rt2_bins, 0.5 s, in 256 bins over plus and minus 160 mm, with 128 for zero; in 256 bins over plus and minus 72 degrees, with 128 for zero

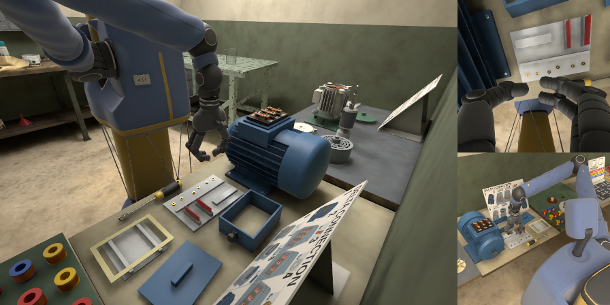R 616 -32 129, -1 0 -100, -13 -99 0, 17, tips 0 -20 159, 15 19 160, -15 19 160. Camera 1154 -418 534, -65 57 -51, 65 76 2

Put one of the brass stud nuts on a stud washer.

0 125 120 62 127 128 126 226 128 128 128 128 128 128 128 128 128
